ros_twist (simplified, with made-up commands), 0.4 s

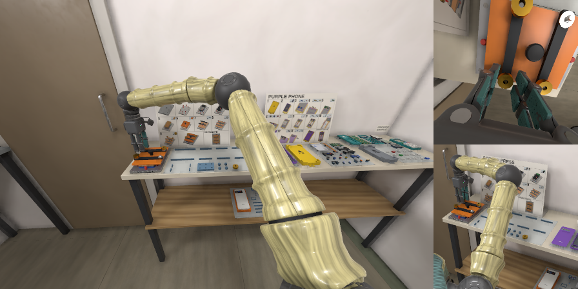R 891 -103 64, -1 0 -100, -80 60 0, 32. Base. Head -35 28. Camera 125 -52 432, 72 -50 -48, -57 -82 0

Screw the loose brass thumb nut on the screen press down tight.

twist: {linear: {x: 0.000, y: 0.001, z: 0.001}, angular: {x: 0.00, y: -0.01, z: 1.15}}
gripper: {position: 0.017}
cmd_vel: {linear: {x: 0.000, y: 0.000}, angular: {z: 0.000}}
head: {pan: 0.00, tilt: 0.00}
